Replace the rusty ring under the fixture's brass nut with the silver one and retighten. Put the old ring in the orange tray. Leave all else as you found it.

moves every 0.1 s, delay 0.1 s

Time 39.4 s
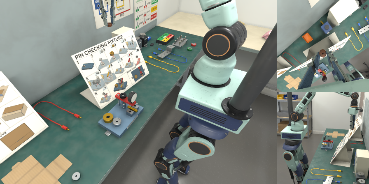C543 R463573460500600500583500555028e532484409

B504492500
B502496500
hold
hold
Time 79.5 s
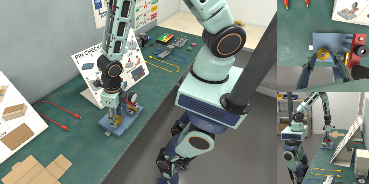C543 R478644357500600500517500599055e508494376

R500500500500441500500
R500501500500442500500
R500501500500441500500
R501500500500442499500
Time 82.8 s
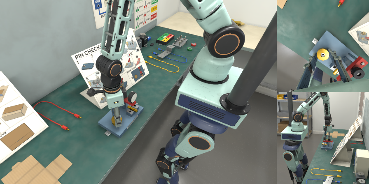C543 R478644357500600499475501597046e508495381

R500500501500557500500
R500500501500556500500
R500500501500557500500
R500500501500557500500
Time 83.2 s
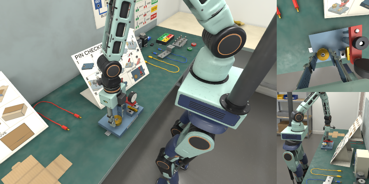C543 R478644357500600499557500582046e509493372

R500500501501557500500
R500499501501555500500
R500499501500549500500e503500487
R499499501500539500500
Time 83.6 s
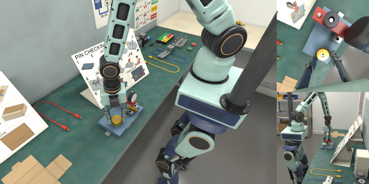C543 R478645357500600500600500510046e511493364

R499499501500531500500
R499499501501524500500
R499499501501518500500
R499499501500513500500
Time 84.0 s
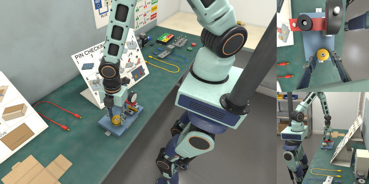C543 R479645357500600500593500463046e512493360

R499499501500509500500
hold
hold
R498499500500501500514
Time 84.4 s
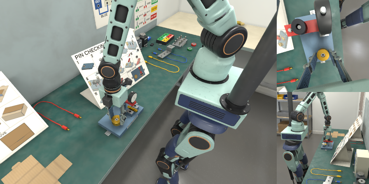C543 R479645357500600500588500453047e512493359

R498499500499501500511
hold
R500500499500500500500
R501499499
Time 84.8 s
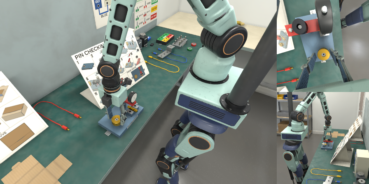C543 R478644358500600500588500452058e512493359

R501491500
R500479500
R501461500
R501447500e539469508
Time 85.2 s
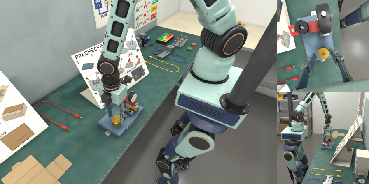C543 R478640357500600500588500452058e515490359

R500444500
R500451501
R500466500
R499479500
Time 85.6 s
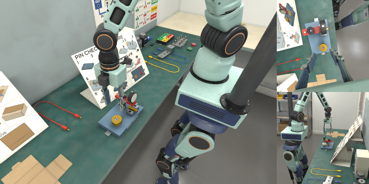C543 R478618357500600500588500452058e532478363

R499490499
hold
hold
hold
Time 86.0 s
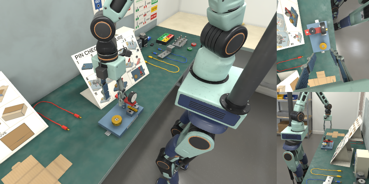C543 R478612357500600500588500452058e536476364

hold
hold
hold
hold
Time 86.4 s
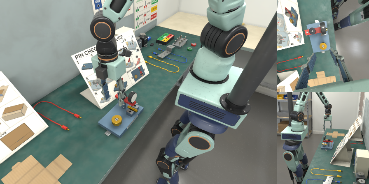C543 R478612357500600500588500452058e536476363

hold
hold
hold
hold
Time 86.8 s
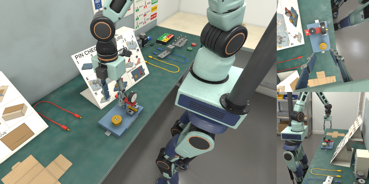C543 R478612357500600500588500452058e536476363

done
